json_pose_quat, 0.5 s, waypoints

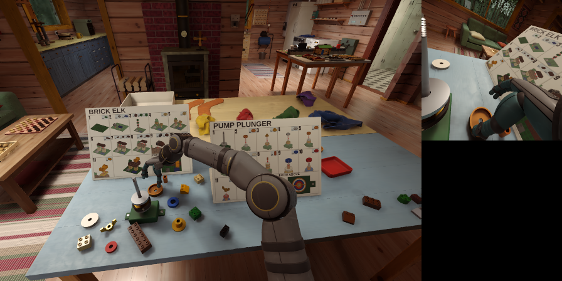R 530 328 850, -23 21 -95, 66 75 0, 64, tips 13 1 105, 20 78 105, 5 78 105. Base. Head -5 34. Camera 28 151 1356, 83 -7 -56, -9 -100 0
{"arm": {"position": [0.530, 0.328, 0.850], "rotation": [0.147, -0.351, -0.923, -0.058], "gripper": 0.064, "thumb": [0.013, 0.001, 0.105], "index": [0.020, 0.078, 0.105], "middle": [0.005, 0.078, 0.105]}, "base": [0.000, 0.000, 0.000], "head": [-0.086, 0.594]}

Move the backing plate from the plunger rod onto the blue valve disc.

{"arm": {"position": [0.443, 0.342, 0.911], "rotation": [0.144, -0.366, -0.917, -0.061], "middle": [0.006, 0.077, 0.105]}, "head": [-0.084, 0.593]}
